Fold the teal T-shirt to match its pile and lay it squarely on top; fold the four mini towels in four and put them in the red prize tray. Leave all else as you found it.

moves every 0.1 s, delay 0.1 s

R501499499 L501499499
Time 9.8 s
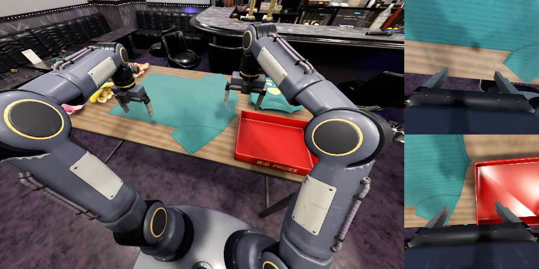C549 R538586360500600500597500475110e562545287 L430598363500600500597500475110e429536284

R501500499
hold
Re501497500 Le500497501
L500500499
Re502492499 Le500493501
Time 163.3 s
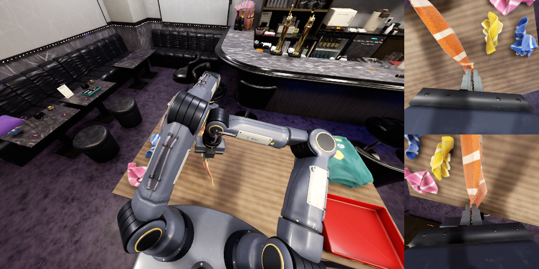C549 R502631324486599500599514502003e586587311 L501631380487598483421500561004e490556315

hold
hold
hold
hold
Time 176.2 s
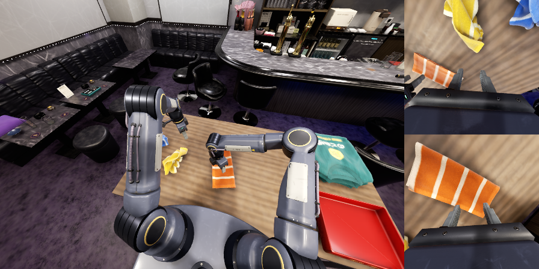C549 R526680339520598495547486413054e579590315 L471662384518598495462512592040e461556325

R507503512503516505500 L481493491503514506500
R507504513503516506500 L481494491503514505500
R507506513503516506500 L481495490503514505500
R507507514504516506500 L481496489502514505500
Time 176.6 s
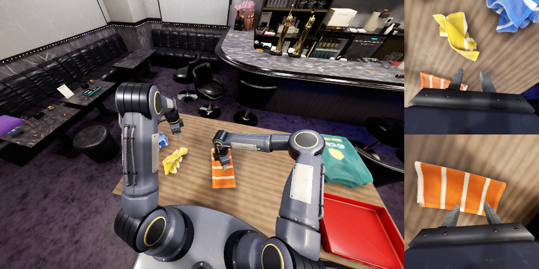C549 R529682345511599495527492404057e585592314 L463660380510599496481506598040e459552321

R507508514504516506500 L481496489503514506500
R507508514504516506503 L482497489503514505500
R505507512503513504500 L485498490502512504500
R504505509502510503500 L489498492501509503500
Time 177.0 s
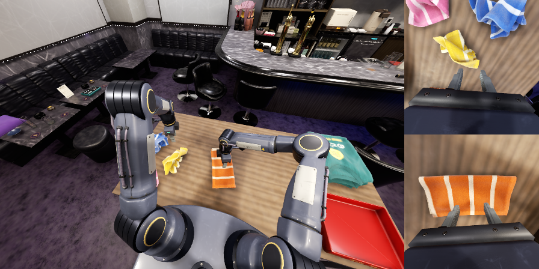C549 R531685351502600499505499400057e589594312 L456659376502600499501501600040e456549318

R502503505501505502500 L494499496
hold
hold
hold
hold
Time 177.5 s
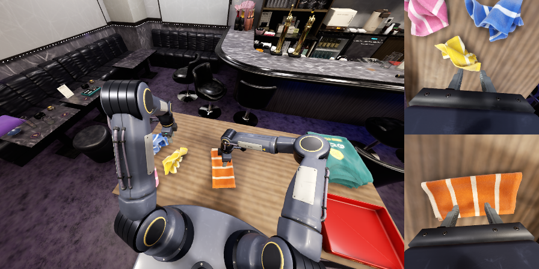C549 R532687353500600500499500400060e591596312 L453659375500600500506500600040e455548316

hold
R500510499
R500522499
R500529499
R500526500501500500500
R500517499
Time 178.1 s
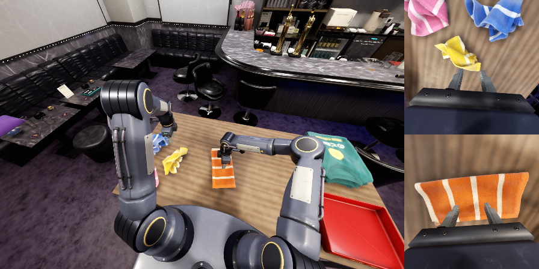C549 R532694353500600500499500400060e590600313 L453659375500600500506500600040e455548316

R500506499
hold
hold
R500500499
R500501499
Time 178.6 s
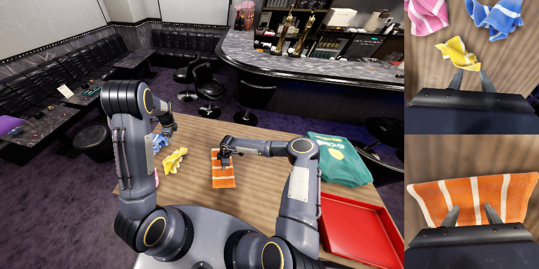C549 R532698353500600500499500400060e589602314 L453659375500600500506500600040e455548316

R500502499
R500503499
R500503499
R500503499
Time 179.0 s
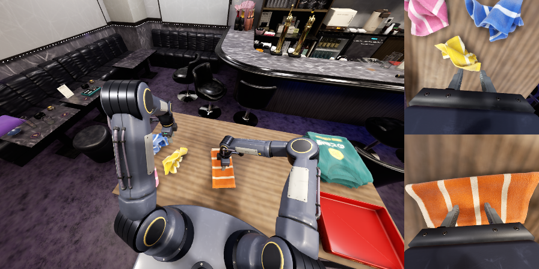C549 R532699353500600500499500400060e589603314 L453659375500600500506500600040e455548316

R501503499
R501503499
R500503499
R500503499
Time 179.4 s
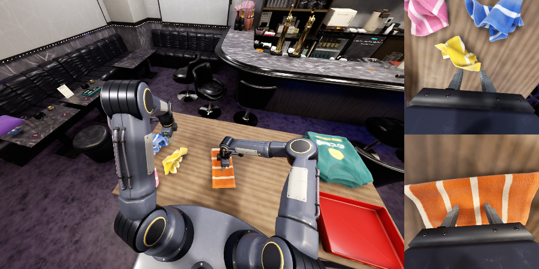C549 R532701353500600500499500400060e589604315 L453659375500600500506500600040e455548316

R500502499500500500490
R500502499500500500490
R500502499500500500490
R500502499
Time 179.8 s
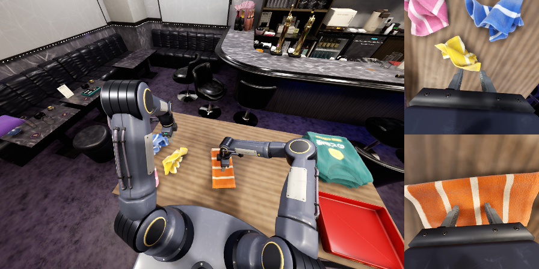C549 R532702353500600500499500400060e589605315 L453659375500600500506500600040e455548316

R500502499
hold
R500502499
hold
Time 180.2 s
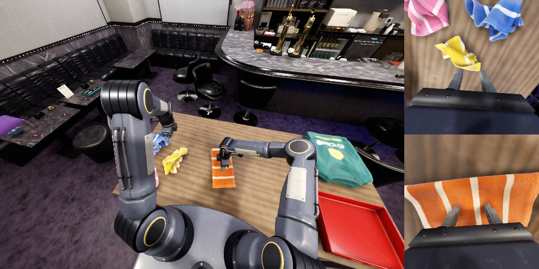C549 R532702353500600500499500400052e588605315 L453659375500600500506500600040e455548317

R501502499500500500503
hold
R500503499500500500494
hold
R500502499500500500490
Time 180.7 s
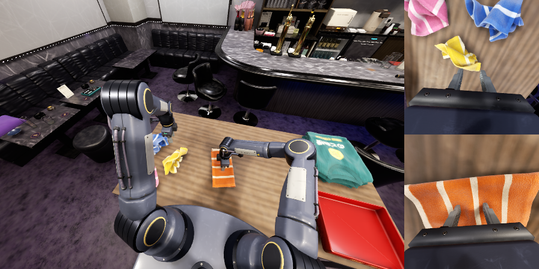C549 R532702354500600500499500400053e589605315 L453659375500600500506500600040e455548317

R501502498500500500490
R501502498500500500490
hold
R500502499500500500504
hold
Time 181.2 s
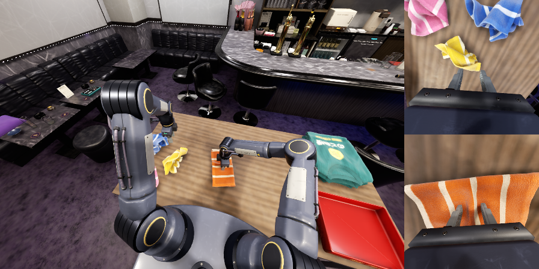C549 R532702353500600500499500400043e589605315 L454659375500600500506500600040e455548317

R500503498500500500490
R500503498500500500490
R500502498500500500490
hold
hold
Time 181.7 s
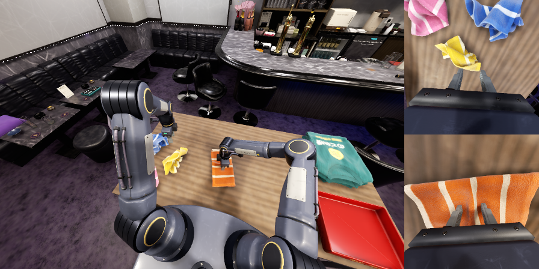C549 R532702353500600500499500400038e588605315 L453659375500600500506500600040e455548317

R501503499500500500503
R501502499500500500494
hold
hold
R501503499500500500490
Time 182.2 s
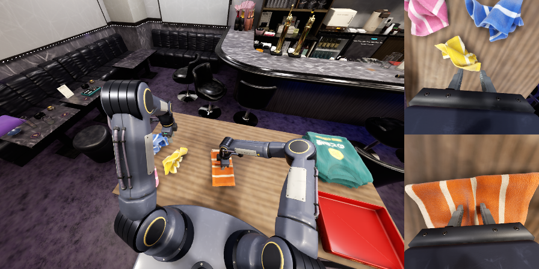C549 R532702353500600500499500400040e589605315 L454659375500600500506500600040e455548317

R501503498500500500490
R501502498500500500503
R501502498500500499495
hold
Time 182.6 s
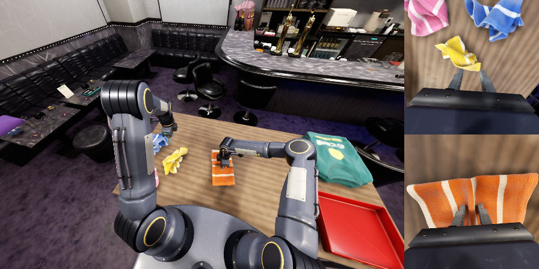C549 R532702353500600500499500400033e589605315 L454659375500600500506500600040e455548317

R500503498500500500490
R500503498500500500490
hold
R501502499500500500503
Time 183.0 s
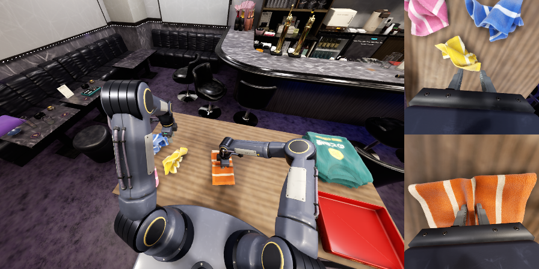C549 R532702353500600500499500400023e588605315 L453659375500600500506500600040e455548317

R501502499500500500495
R501503498500500500490
R501503498500500500490
R501502498500500500490
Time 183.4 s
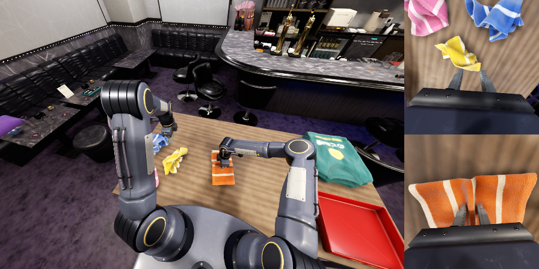C549 R532702353500600500499500400021e588605315 L454659375500600500506500600040e455548317

R501502499500500500503
hold
R501503499500500500495
R500503499500500500490
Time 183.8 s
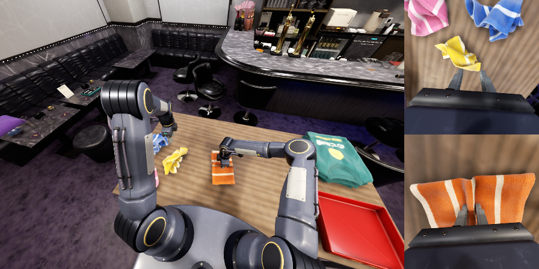C549 R532702353500600500499500400019e589605315 L454659375500600500506500600040e455548317

R500502498500500500490
R501502498500500500490
hold
R501503499
R501503499500500499494
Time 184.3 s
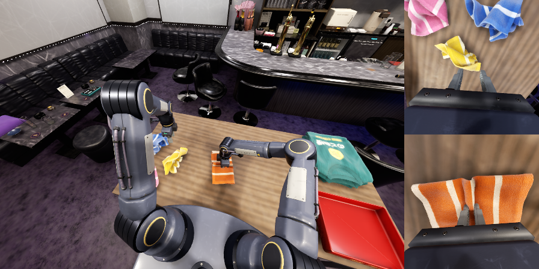C549 R532702353500600500499500400012e589605315 L454659375500600500506500600040e455548317

R501502499500500499494
R501502499500500500494
hold
hold
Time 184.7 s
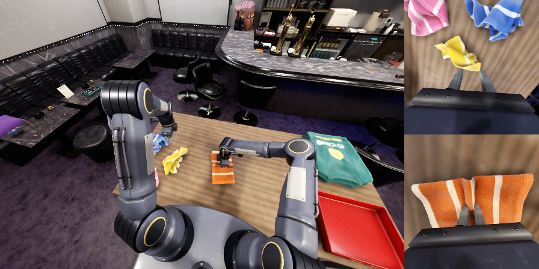C549 R532702353500600500499500400010e588605315 L454659375500600500506500600040e455548317

R501503498500500500495
R501503498500500500495
hold
hold
hold
R501502499
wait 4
R501503498
hold
hold
R501499498
R501495498
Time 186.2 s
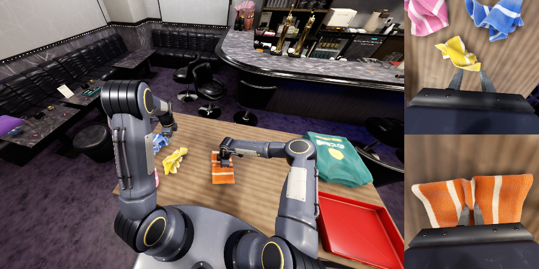C549 R532702353500600500499500400009e589605315 L454659375500600500506500600040e455548317

R501490499
R500486499
R500483499
R500483499
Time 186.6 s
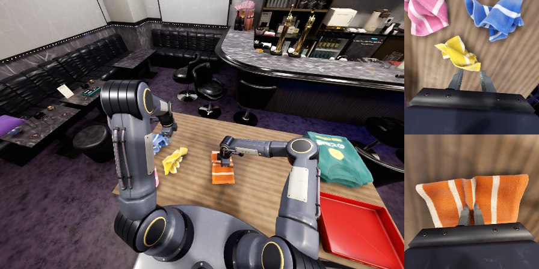C549 R532699353500600500499500400009e589602314 L453659375500600499506500600040e455548316

R500482499
R500483499
R500486499
R500490499
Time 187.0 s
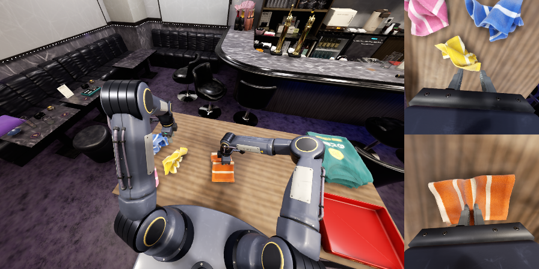C549 R532692353500600500499500400009e590598313 L453659375500600500506500600040e455548316

R500494499500500499500
hold
hold
hold
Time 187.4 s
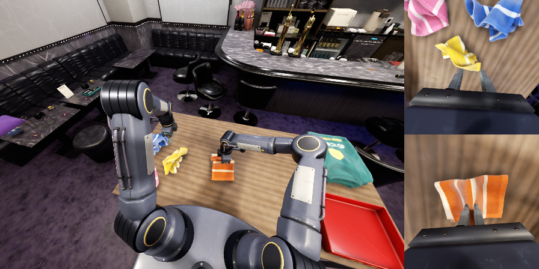C549 R532690353501600500499500400009e590596313 L453659375500600500506500600040e455548316

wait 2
R502491498
R504482497
R507471495
R510464493499501501500
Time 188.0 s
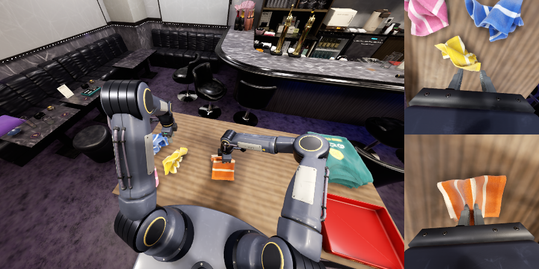C549 R533685353501600500499500400009e592592311 L453659375500600499506500600040e455548316

R514461492
R517463491
R523468488500501500500
R528473486501502500500
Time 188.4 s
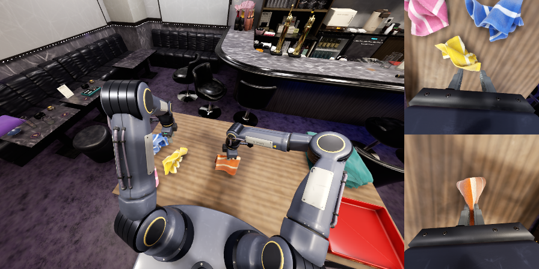C549 R538672350500600500498500400009e596585305 L453659375500600499506500600040e455548316

R532479484502503500500e525485472
R534482484
R536485483501502499500
R537486483501502499500
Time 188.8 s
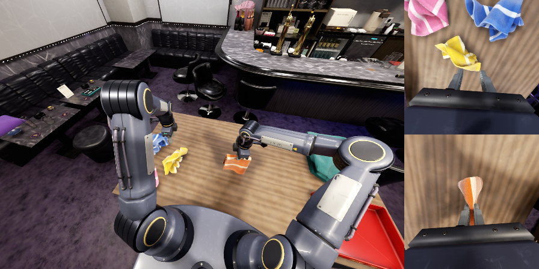C549 R550662344500600502495502400009e606577294 L453659375500600499506500600040e455548316

R536488483502502499500
R536490483502502500500
R538491483501502500500
R537492483501502500500
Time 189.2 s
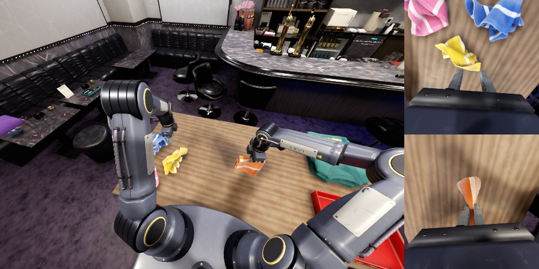C549 R566658338501600505492505400009e613571280 L453659375500600499506501600040e455548317

R538493482502502499500
R537494482502502499500
R538495482e509494466
R537497482501502500500e508496467
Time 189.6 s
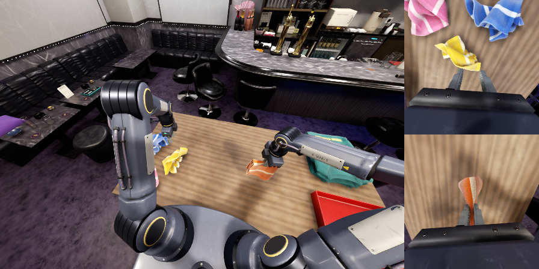C549 R581655331501600507490507401009e618566265 L453659375500600499506500600040e455548317

R538498482502502499500e505495468
R537499482502502499500
R536499481502502500500
R534500482502502500500
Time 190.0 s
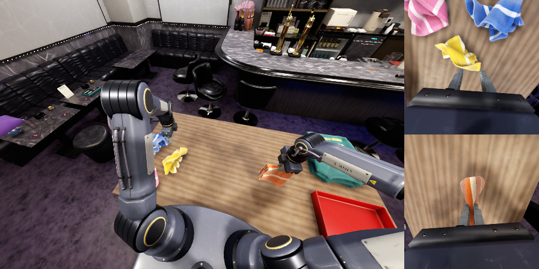C549 R597654324502600509488509401009e620564251 L453659375500600500506500600040e455548317

R522499488
R508499495
hold
hold
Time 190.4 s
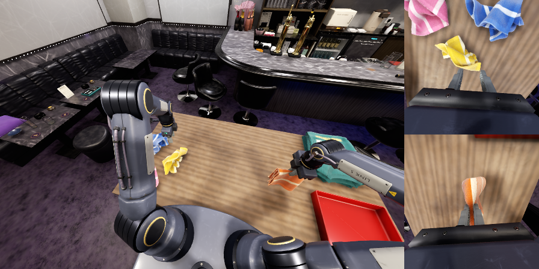C549 R606654319502599511487511401009e620562244 L453659375500600500506500600040e455548317

hold
hold
hold
hold
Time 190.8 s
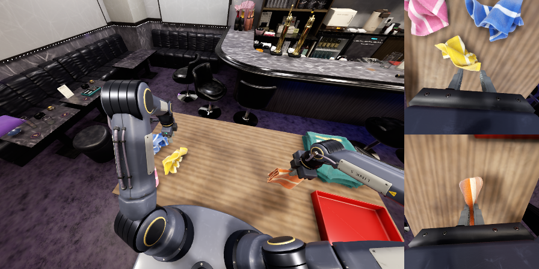C549 R606654319502599510487511401009e620562244 L453659375500600500506500600040e455548317

hold
R512499491502502500500
R526499483502503499500
R535498478502503499500
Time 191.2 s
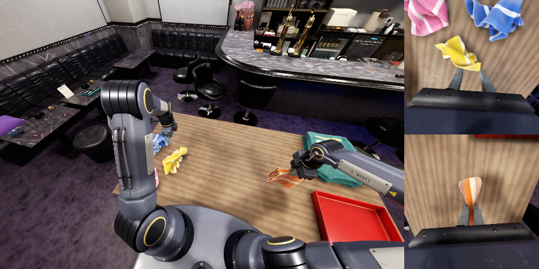C549 R607654318502599511486511402009e620562242 L453659375500600499506500600040e455548317

R535498479502502500500
R536499480502502500500
R537500479502502499500
R537499479502502499500
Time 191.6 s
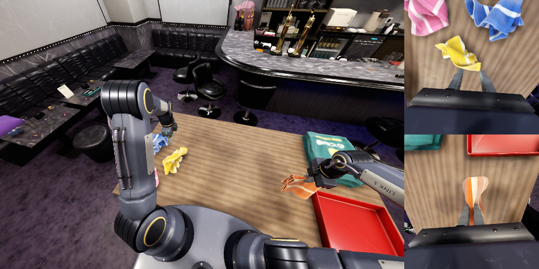C549 R622654310503599514483514402009e618560232 L453659375500600500506500600040e455548317

R537499479502502499500
R536499481502502500500
R537500481502502500500
R537499481502503500500
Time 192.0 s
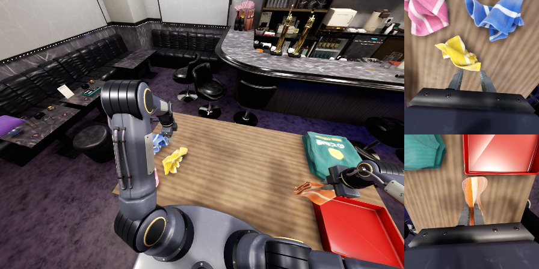C549 R637654302504599516481517403009e618562224 L453659375500600500506500600040e455548317

R537499481502503499500
R537499482502502499500
R537499483502502499500
R538499484
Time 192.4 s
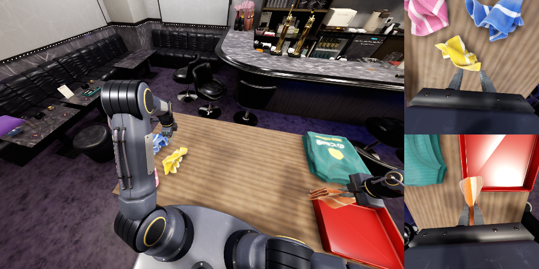C549 R653654295505598519478519404009e619566218 L453659376500600500506500600040e455548317

R539499484502502499500
R538501486502501499500
R538501486502501499500
R538502487502500499500
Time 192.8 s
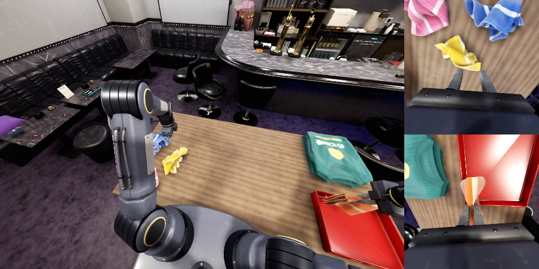C549 R669654289505598521476522405009e623572215 L453659376500600500506500600040e455548317

R538502486503500499500
R539503486
R538503487502500499500
R539503488502500499500
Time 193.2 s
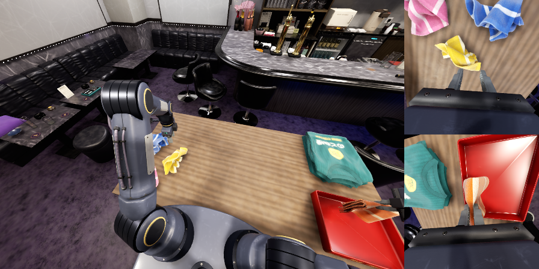C549 R685656283506597524476525406009e627581215 L453659376500600500506500600040e455548317

R538503488
R531503490502501499500
R522502493
R510500496
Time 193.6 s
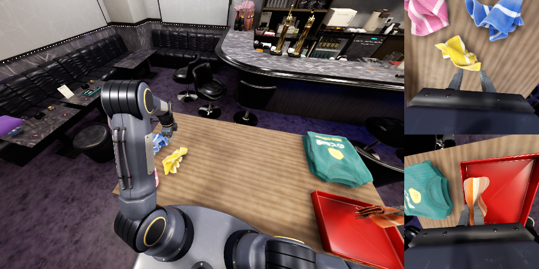C549 R700658279506596526476527407009e632591220 L453659376500600500506500600040e455548317

R503499499
hold
hold
R499498499
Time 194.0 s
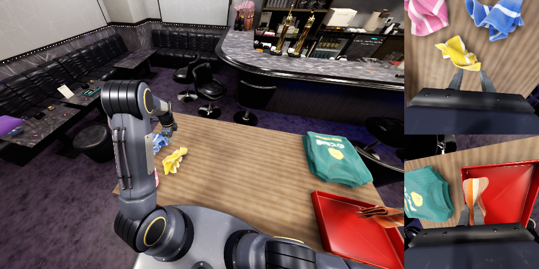C549 R703658278507596527476527407009e633593222 L453659376500600500506500600040e455548317

hold
R499497499
hold
hold
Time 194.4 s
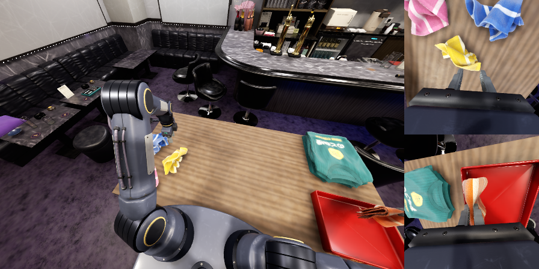C549 R703658278507596526476527407009e633593222 L453659376500600500506500600040e455548317

hold
hold
hold
hold
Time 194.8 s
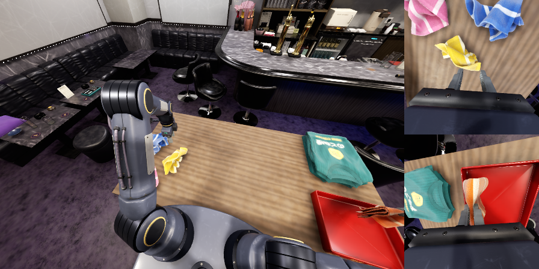C549 R703658278507596526476527407009e633593222 L453659376500600500506500600040e455548317

hold
hold
hold
hold
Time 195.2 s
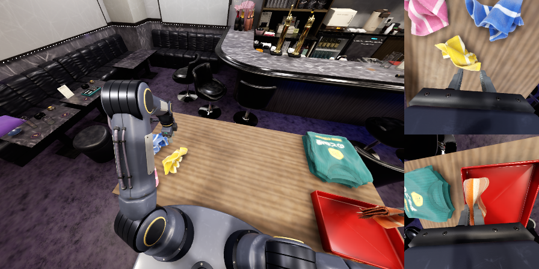C549 R703658278507596526476527407009e633593222 L453659376500600500506500600040e455548317

hold
hold
hold
hold
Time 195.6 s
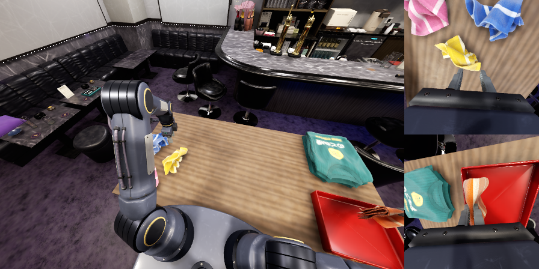C549 R703658278507596526476527407009e633593222 L453659376500600500506500600040e455548317

hold
hold
R499499499503499499500
R499501499506499498500
